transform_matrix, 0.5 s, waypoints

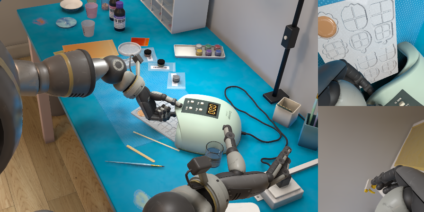R 532 -78 340, 51 85 13, 85 -48 -24, 81, tips 13 -10 103, 18 89 104, 3 90 105, -11 90 102, -24 88 86. L 554 332 64, 87 -49 0, 0 0 100, 6, tips 13 -27 105, 13 -55 105, 5 -36 62, -8 -34 56, -18 -33 50. Camera 222 -511 824, 24 73 -64, 96 -27 6
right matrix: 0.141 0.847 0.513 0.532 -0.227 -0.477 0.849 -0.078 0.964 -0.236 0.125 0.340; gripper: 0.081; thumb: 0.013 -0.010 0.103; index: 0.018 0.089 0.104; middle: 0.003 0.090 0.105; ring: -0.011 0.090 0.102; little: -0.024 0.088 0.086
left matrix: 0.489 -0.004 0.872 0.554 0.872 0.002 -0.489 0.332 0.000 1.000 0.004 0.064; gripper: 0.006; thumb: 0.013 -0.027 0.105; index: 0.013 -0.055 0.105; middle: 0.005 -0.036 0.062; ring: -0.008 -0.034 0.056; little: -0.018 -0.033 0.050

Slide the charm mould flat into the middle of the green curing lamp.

left matrix: 0.489 -0.003 0.872 0.552 0.872 0.002 -0.489 0.335 0.000 1.000 0.003 0.065; gripper: 0.000; thumb: 0.015 -0.047 0.097; index: 0.016 -0.036 0.098; middle: 0.005 -0.036 0.057; ring: -0.008 -0.034 0.052; little: -0.017 -0.033 0.047
